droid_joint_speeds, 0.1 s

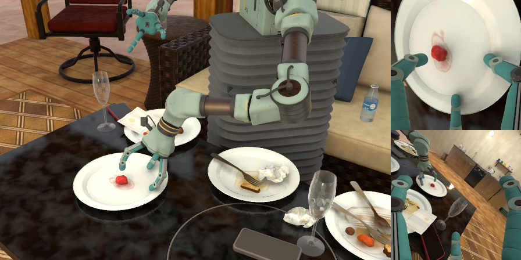R joints 73 60 -96 117 23 16 124, 479 -78 292, 33 94 -7, 94 -33 9, 142, tips 0 -82 147, 71 41 147, -71 41 147. L joints 30 61 -46 100 -152 68 -104, 523 409 38, 48 -1 -88, -45 -86 -24, 98, tips 0 57 147, 50 -29 147, -49 -28 147. Torso joints 244. Camera 549 1342 724, -16 -85 -51, -98 18 1

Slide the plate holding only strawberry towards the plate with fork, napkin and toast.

[0.00, 0.00, 0.00, 0.00, 0.00, 0.00, 0.00, 0.00, 0.000, 0.000, 0.000, 0.000, 0.000, 0.000, 0.000, 0.000, 0.000, -0.46, 0.35, 0.14, 0.43, -0.06, -0.22, 0.37, 0.26, 0.000, 0.010, 0.002, 0.000, 0.000, 0.000, -0.010, -0.008, 0.003, 0.000]
